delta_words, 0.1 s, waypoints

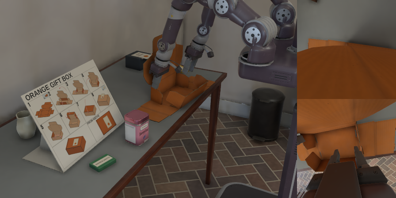R 200 676 1777, -29 95 7, 55 11 83, 48. L 34 711 1660, -21 96 16, 60 -1 80, 0. Base. Camera 1579, 0 43 90, 100 0 0

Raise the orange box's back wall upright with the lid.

R right 27 down 1 away 23 tipaway 3 tipleft 1 L left 1 down 7 away 1 tipaway 0 B500499500
